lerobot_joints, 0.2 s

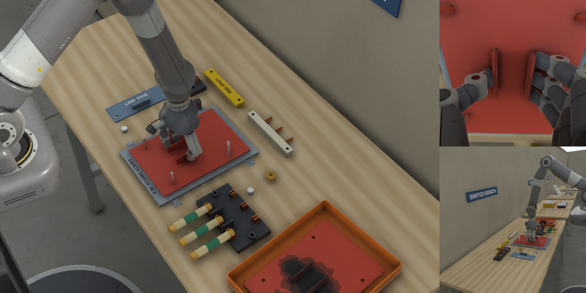R joints -7 44 2 120 -7 18 -93, 501 75 900, 1 2 -100, -16 99 1, 47, tips 0 -36 175, 30 34 178, 0 34 178, -30 34 178. Torso joints 910. Base. Camera 136 -1093 2293, 25 61 -75, 91 -42 -4
{"j1.pos": -7.3, "j2.pos": 44.3, "j3.pos": 2.1, "j4.pos": 119.8, "j5.pos": -6.9, "j6.pos": 17.6, "j7.pos": -92.6, "grip.pos": 31, "thumb_x.pos": 0.0, "thumb_y.pos": -36.5, "thumb_z.pos": 175.1, "index_x.pos": 30.3, "index_y.pos": 34.1, "index_z.pos": 177.7, "middle_x.pos": 0.0, "middle_y.pos": 34.0, "middle_z.pos": 177.8, "ring_x.pos": -30.3, "ring_y.pos": 33.9, "ring_z.pos": 178.0, "t1.pos": 909.7, "forward.pos": 0.0, "left.pos": 0.0, "turn_left.pos": 0.0}

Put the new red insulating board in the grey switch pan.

{"j1.pos": -7.4, "j2.pos": 44.6, "j3.pos": 2.0, "j4.pos": 119.8, "j5.pos": -6.8, "j6.pos": 17.2, "j7.pos": -92.4, "grip.pos": 21, "thumb_x.pos": 0.0, "thumb_y.pos": 4.1, "thumb_z.pos": 158.3, "index_x.pos": 30.3, "index_y.pos": 11.2, "index_z.pos": 171.5, "middle_x.pos": 0.0, "middle_y.pos": 11.1, "middle_z.pos": 171.6, "ring_x.pos": -30.3, "ring_y.pos": 11.0, "ring_z.pos": 171.7, "t1.pos": 909.8, "forward.pos": 0.0, "left.pos": 0.0, "turn_left.pos": 0.0}
